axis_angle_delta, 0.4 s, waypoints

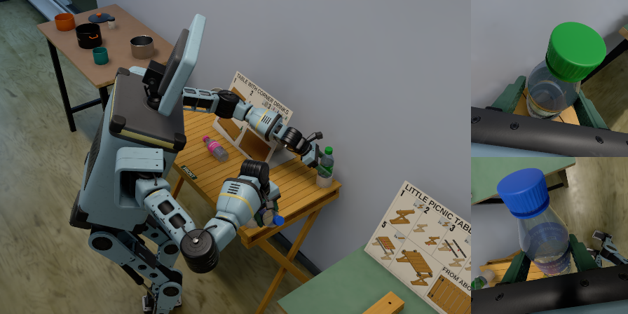R 444 -318 1002, 22 -3 -98, -88 -44 -18, 56. L 770 107 830, 73 -20 -65, -27 -96 -1, 73. Base. Camera 211 -1506 2251, 8 77 -63, 99 -11 -1

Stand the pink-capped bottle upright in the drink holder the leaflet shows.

right position: 0.0 0.0 0.2; rotation: 0.12 -0.99 -0.05 0.1; gripper: 4.6
left position: -0.7 0.2 0.7; rotation: 0.71 0.69 0.14 0.2; gripper: 8.3
base: 0.0 0.0 0.0
